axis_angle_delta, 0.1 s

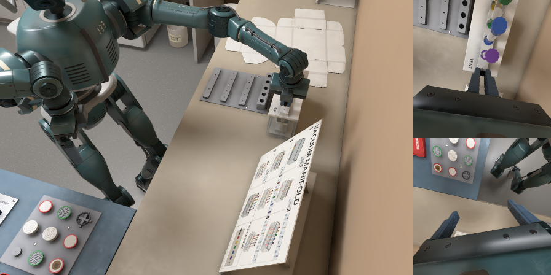R 300 -208 308, 0 -1 -100, -74 68 -1, 110. L 606 341 179, -8 23 -97, 94 35 0, 11. Base. Camera 908 -399 992, -41 46 -79, 78 62 -4

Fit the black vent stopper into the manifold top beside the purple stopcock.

left position: 0.0 0.1 -0.4; rotation: 0.27 -0.65 0.71 0.1; gripper: 0.0
base: 0.0 0.0 0.0
